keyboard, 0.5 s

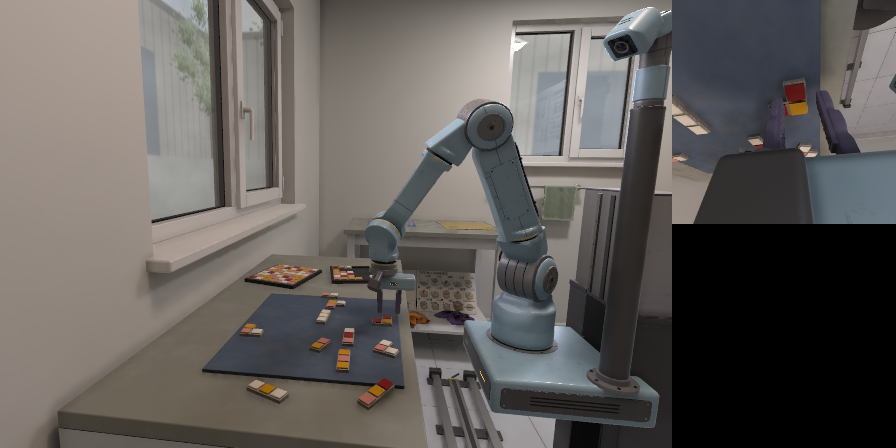R 121 344 897, -1 100 -1, 99 0 -14, 32. Base. Camera 386, 0 15 99, 100 -1 0

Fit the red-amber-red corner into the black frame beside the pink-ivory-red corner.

> f12 s1
